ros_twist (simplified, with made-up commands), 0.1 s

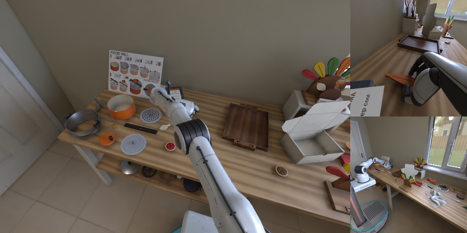R 788 309 837, 49 -7 -87, -4 -100 5, 18, tips 24 38 155, 24 93 157, 9 61 95, -14 58 85, -30 57 76. Base. Camera 20 181 1599, 66 19 -72, 28 -96 0

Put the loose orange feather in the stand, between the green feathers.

twist: {linear: {x: 0.000, y: -0.069, z: 0.062}, angular: {x: 0.20, y: -0.07, z: -0.31}}
gripper: {position: 0.004}
thumb: {thumb_x: 0.000, thumb_y: 0.000, thumb_z: 0.000}
index: {index_x: 0.000, index_y: 0.000, index_z: 0.000}
middle: {middle_x: 0.000, middle_y: 0.005, middle_z: -0.019}
ring: {ring_x: -0.005, ring_y: 0.003, ring_z: -0.018}
little: {little_x: -0.002, little_y: 0.005, little_z: -0.015}
cmd_vel: {linear: {x: 0.000, y: 0.000}, angular: {z: 0.00}}
